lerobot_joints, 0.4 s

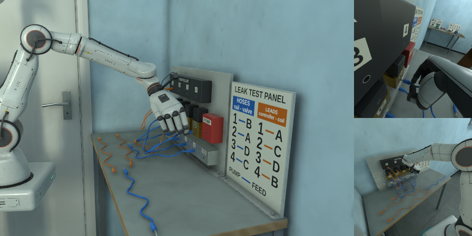R joints -13 16 97 -65 65 102, 718 19 120, 36 8 -93, 24 -97 1, 0, tips 24 53 155, 26 78 157, 9 62 101, -14 58 90, -30 56 82. Torso joints 403. Base. Camera 545 -1131 436, 12 97 -21, 99 -12 2
{"j1.pos": -13.3, "j2.pos": 15.6, "j3.pos": 96.8, "j4.pos": -64.7, "j5.pos": 65.4, "j6.pos": 102.5, "grip.pos": 0, "thumb_x.pos": 23.9, "thumb_y.pos": 52.8, "thumb_z.pos": 154.7, "index_x.pos": 26.3, "index_y.pos": 78.0, "index_z.pos": 156.9, "middle_x.pos": 9.2, "middle_y.pos": 61.6, "middle_z.pos": 101.4, "ring_x.pos": -13.7, "ring_y.pos": 58.0, "ring_z.pos": 89.9, "little_x.pos": -30.4, "little_y.pos": 55.8, "little_z.pos": 81.8, "t1.pos": 403.4, "forward.pos": 0.0, "left.pos": 0.0, "turn_left.pos": 0.0}

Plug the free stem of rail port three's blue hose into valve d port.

{"j1.pos": -13.3, "j2.pos": 16.8, "j3.pos": 95.0, "j4.pos": -64.6, "j5.pos": 65.8, "j6.pos": 101.8, "grip.pos": 0, "thumb_x.pos": 24.7, "thumb_y.pos": 57.2, "thumb_z.pos": 152.4, "index_x.pos": 27.1, "index_y.pos": 73.2, "index_z.pos": 154.6, "middle_x.pos": 9.1, "middle_y.pos": 61.5, "middle_z.pos": 101.0, "ring_x.pos": -13.7, "ring_y.pos": 58.1, "ring_z.pos": 89.5, "little_x.pos": -29.4, "little_y.pos": 55.8, "little_z.pos": 81.1, "t1.pos": 403.4, "forward.pos": 0.1, "left.pos": 0.0, "turn_left.pos": 0.0}
